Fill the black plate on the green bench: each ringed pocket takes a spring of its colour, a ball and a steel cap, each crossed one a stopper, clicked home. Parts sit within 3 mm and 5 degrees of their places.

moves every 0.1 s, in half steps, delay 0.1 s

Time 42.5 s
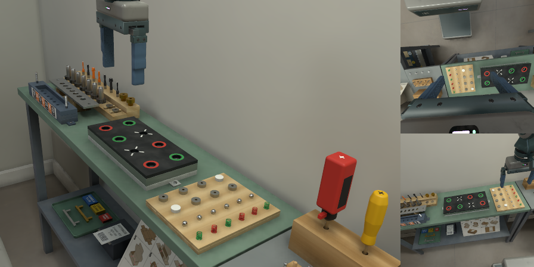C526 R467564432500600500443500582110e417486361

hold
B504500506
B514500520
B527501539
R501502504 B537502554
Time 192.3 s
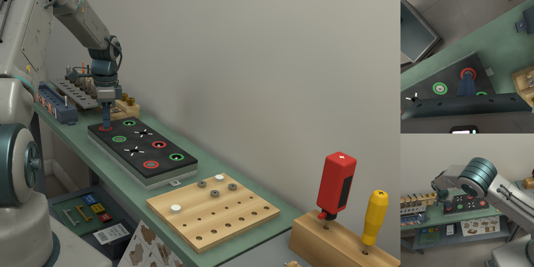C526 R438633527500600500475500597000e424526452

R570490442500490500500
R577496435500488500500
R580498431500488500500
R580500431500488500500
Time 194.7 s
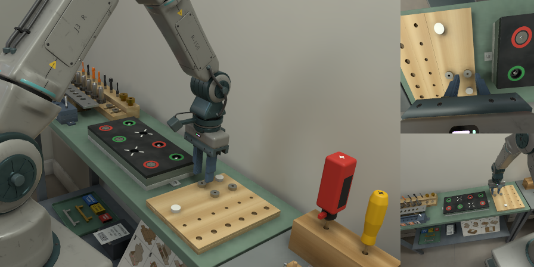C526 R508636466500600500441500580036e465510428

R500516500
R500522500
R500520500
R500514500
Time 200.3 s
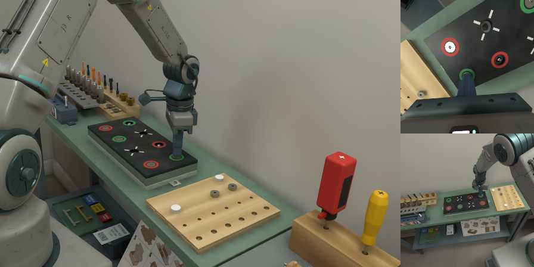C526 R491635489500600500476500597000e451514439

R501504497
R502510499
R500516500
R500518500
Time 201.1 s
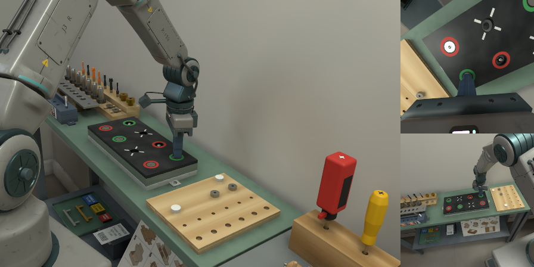C526 R491636489500600500476500597000e452515440

hold
R500516500
R500506500
R502490496500498500500
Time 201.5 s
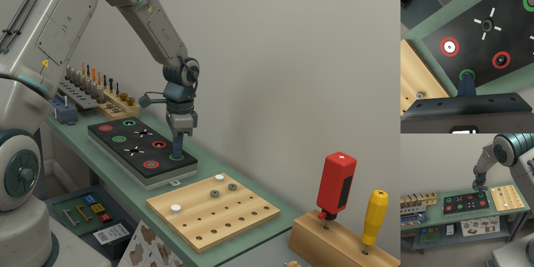C526 R491636489500600500476500597000e452515440

R505474490500496500536
R520470471500492500500
R535478453500484500500
R547490439500480500500
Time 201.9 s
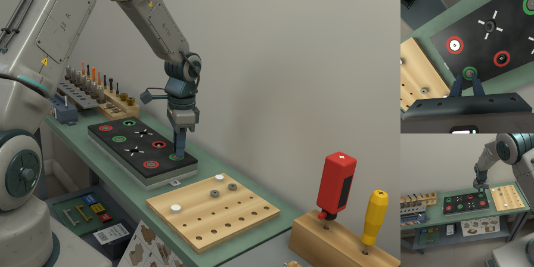C526 R494631485500600500471500596036e453511435

R552496431500478500500
R553500429500476500500
R554500430500476500500
R551502434500476500500
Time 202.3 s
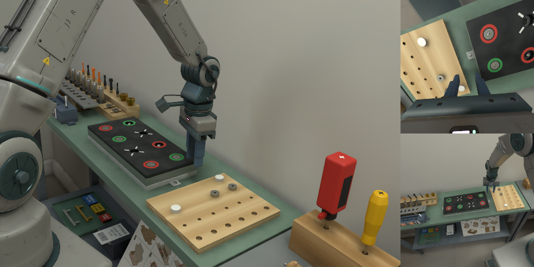C526 R505630470500600500455500589036e461508427

R547506439500478500500e529496475
R536512451500484500500
R525518464500488500500
R516522481
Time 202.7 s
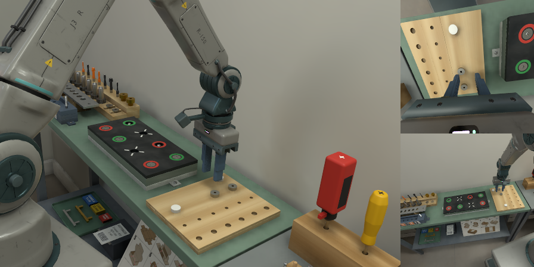C526 R514632458500600500442500582036e467508422

R508520493
R502514499
R500508500
hold
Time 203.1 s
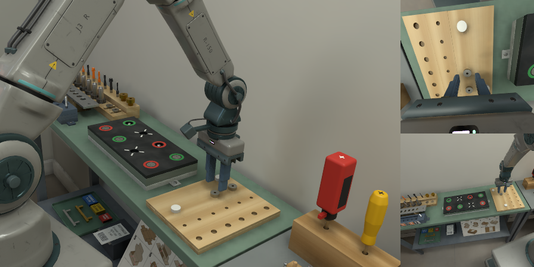C526 R516636456500600500441500581036e469509423

hold
hold
R500508500
R500518500
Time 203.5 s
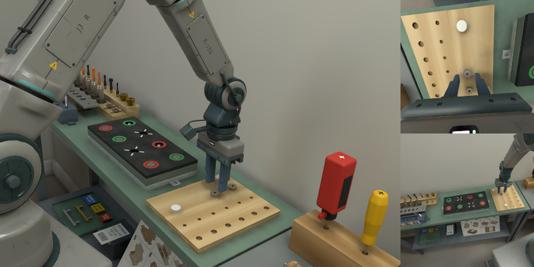C526 R516636456500600500441500581036e470510424

R500522500
R500520500
R500516500500498500500
R500510500
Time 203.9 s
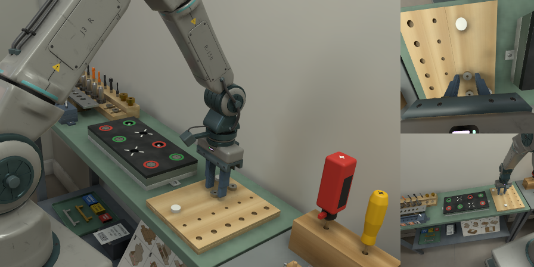C526 R516641456500600500441500581036e472512425

hold
hold
R500500500500500500476
hold
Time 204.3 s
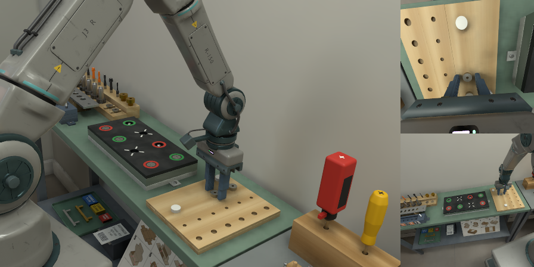C526 R516642456500600500440500580035e472512425

hold
hold
hold
hold
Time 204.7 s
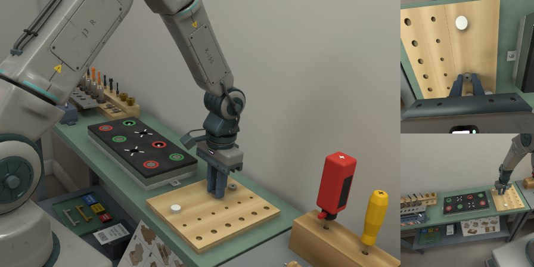C526 R516642456500600500440500580021e472512425

R498488501
R497476502
R486462515
R474454534
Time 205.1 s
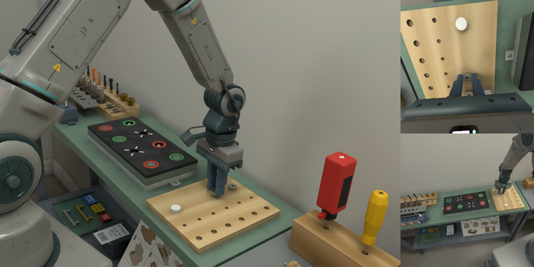C526 R515638457500600500440500580021e469510424

R459456555
R448464569
R442480575
R442492577
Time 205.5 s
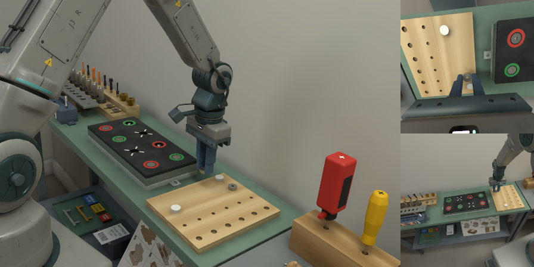C526 R506630470500600500440500580021e460507427

R440498578
R440500578
R442500577
R443500576
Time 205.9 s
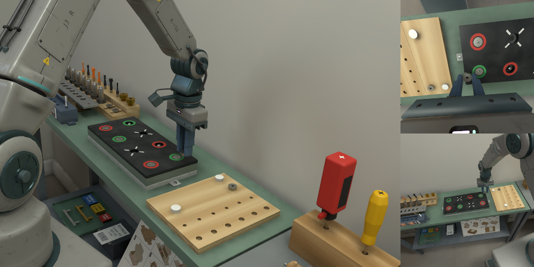C526 R493629487500600500440500580021e453511435

R445502575
R448502569
R459506553
R472508538
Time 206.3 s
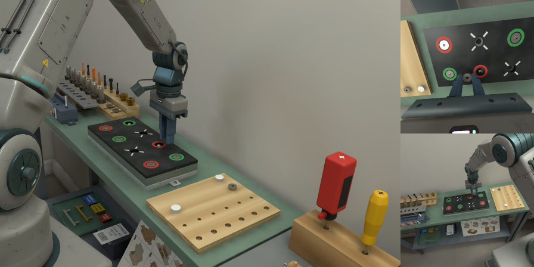C526 R481630502500600500440500580021e448516442

R485508521
R493508509
R498508501
hold
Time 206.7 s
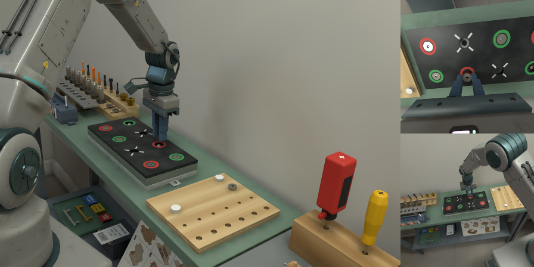C526 R478632507500600500440500580021e447518444

hold
hold
hold
hold
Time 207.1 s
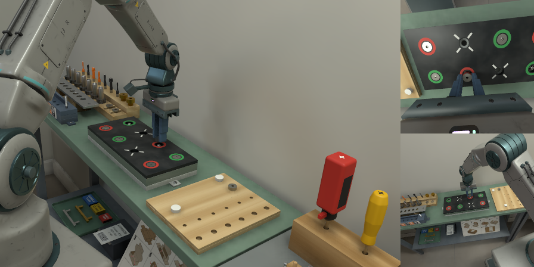C526 R478632506500600500440500580021e447518444

hold
R502506499500506500500
R502510499500510500500
R500512500500516500500
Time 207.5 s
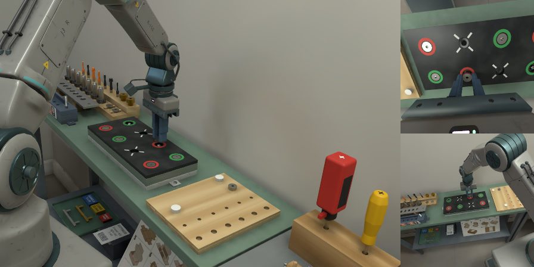C526 R478633506500600500443500582021e447518445

R500512500500522500500
R500510500500528500500
R500506500500532500500
R500504500500534500500
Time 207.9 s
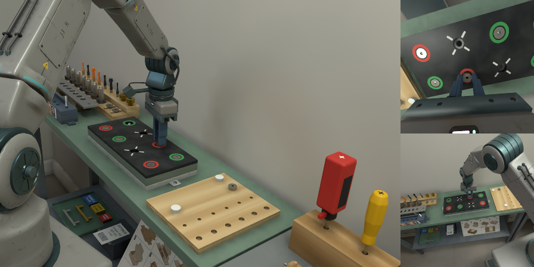C526 R478635506500600500458500591021e445520446

R500504500500532500500
R500502500500520500500
R500500500
hold
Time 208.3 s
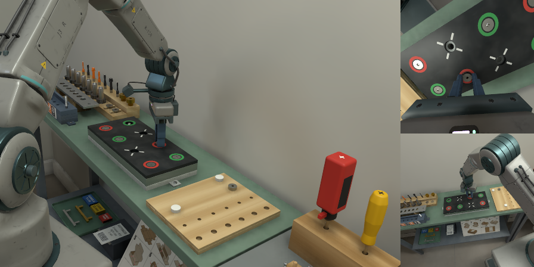C526 R478636507500600500476500597021e444520447

hold
R500500500500500500510
R500500500500500500508
hold
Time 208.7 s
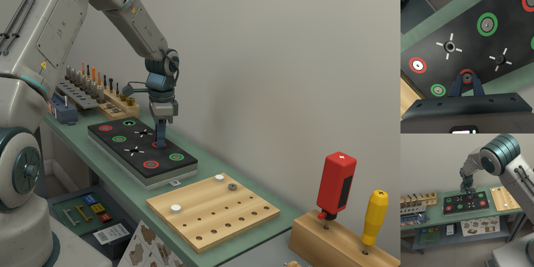C526 R478636507500600500476500597030e444520447

hold
hold
hold
R499494498
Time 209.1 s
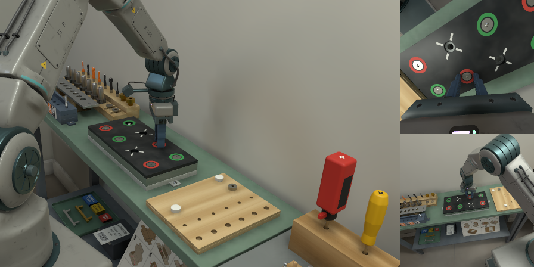C526 R478636507500600500476500597029e444520447

R499492498500500500471
R499494498
R500498500
hold
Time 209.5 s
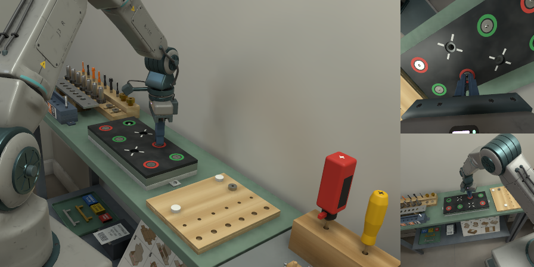C526 R478635506500600500476500597000e444520446

hold
R500504500
R500508500
R500514500
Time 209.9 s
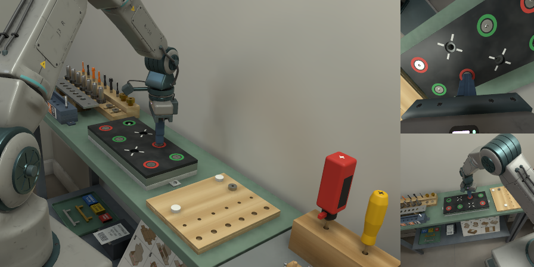C526 R478635506500600500476500597000e444520447

R500518500
R500522500
R500526500
hold
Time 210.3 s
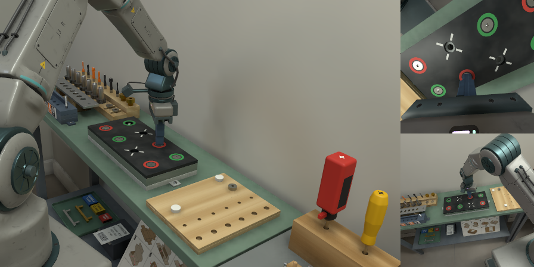C526 R478636506500600501476499597000e444521447

R500526500
hold
hold
R499516498
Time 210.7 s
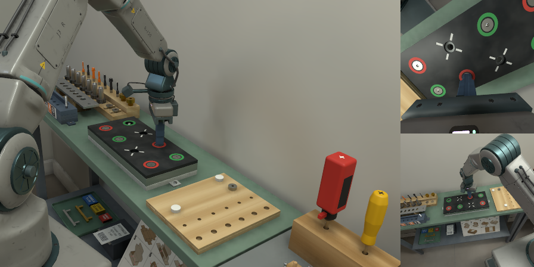C526 R478636506500600501476499597000e444521447

R501506497
R504490495498498501500
R512474488500496500536
R535468472500492500500
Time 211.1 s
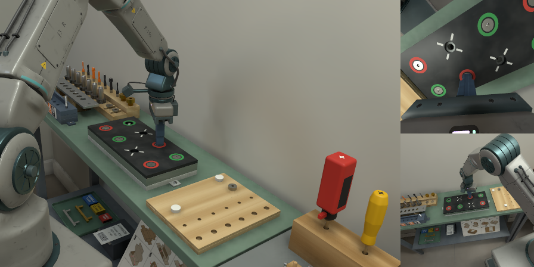C526 R479635506500600500475500597002e444519446

R557478452500488500500
R575490438500484500500e536480471
R582498430500482500500
R585500428500480500500
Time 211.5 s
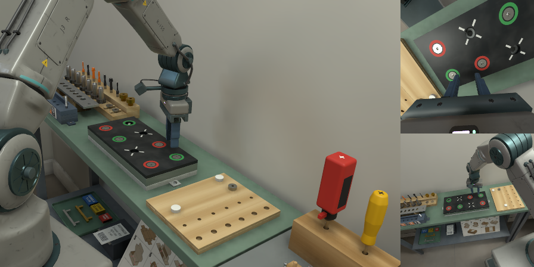C526 R492631495500600500465500594036e452515439

R585500428500480500500
R586500430500480500500
R584500431500482500500
R580502431500482500500
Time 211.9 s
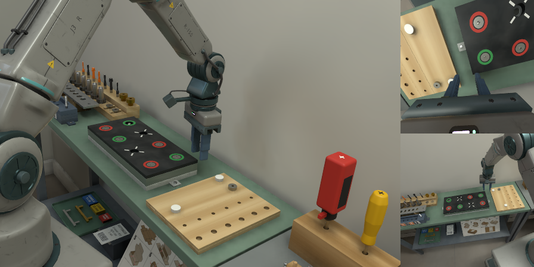C526 R510631479500600500452500588036e464513432

R576506436500482500500
R561512449500486500500
R542518465499490498500
R522520482
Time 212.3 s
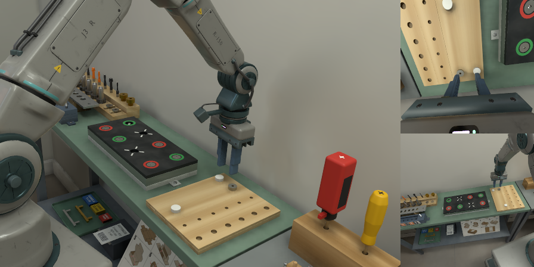C526 R525632467499600500442500581036e473514427

R509520492
R503516498
R500510500
hold
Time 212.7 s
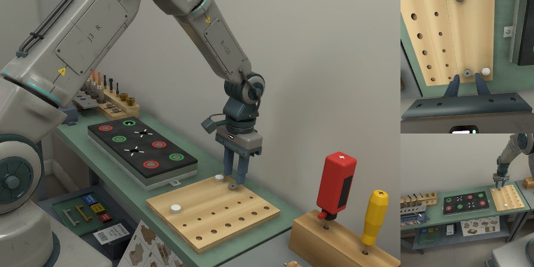C526 R527636465500600500441500581036e475516428

hold
hold
R500508500
R500516500
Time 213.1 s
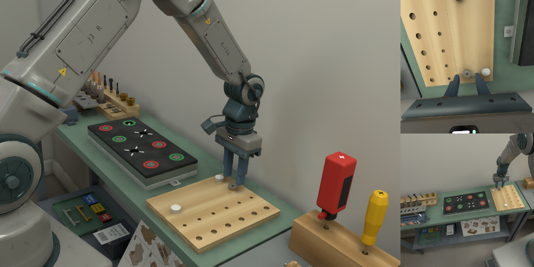C526 R527637465500600500441500581036e475516428

R500522500
R499520498
R499514498
R500508500
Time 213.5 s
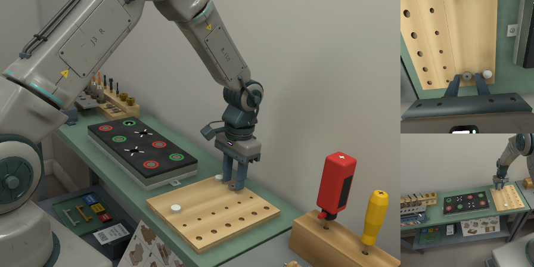C526 R527641465500600500441500581036e476518429

hold
R500502500
R500500500500500500476
hold
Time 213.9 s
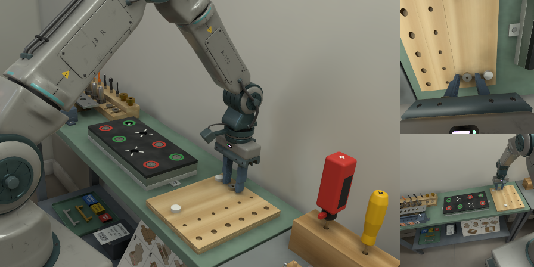C526 R527642465500600500441500581036e476519429

hold
hold
hold
hold
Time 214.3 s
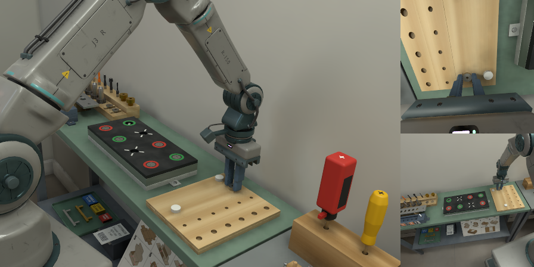C526 R527642465500600500441500581021e476519429

R500490500
R497478502
R484462516
R467454531
